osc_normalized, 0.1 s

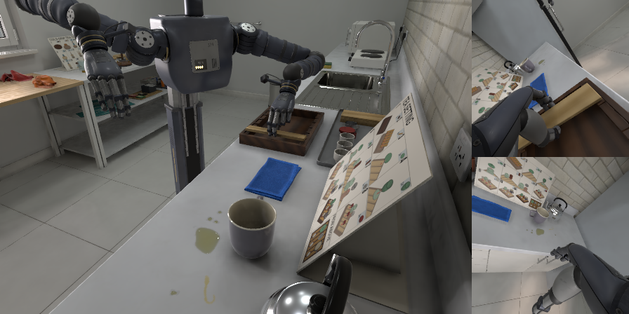R 388 -412 1124, 0 0 -100, 100 0 0, 96, tips 15 -12 123, 21 106 124, 4 106 125, -13 107 122, -28 104 102. L 447 86 953, 10 -14 -99, -50 85 -17, 38, tips 15 -22 124, 24 -75 126, 6 -75 126, -10 -43 56, -22 -42 51. Base. Camera 1137 -576 1364, -71 51 -48, 58 82 0

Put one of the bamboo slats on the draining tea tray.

[0.000, 0.000, 0.000, 0.000, 0.000, 0.000, -1.00, 0.000, 0.000, 0.000, 0.000, 0.000, 0.000, 0.000, 0.000, 0.000, 0.000, 0.000, 0.000, 0.000, 0.000, 0.000, 0.002, -0.001, -0.001, 0.000, 0.000, 0.000, 0.12, 0.000, 0.009, 0.000, 0.000, -0.010, 0.000, 0.000, -0.007, 0.000, 0.000, 0.000, 0.000, 0.000, 0.000, 0.000, 0.000, 0.000, 0.000]
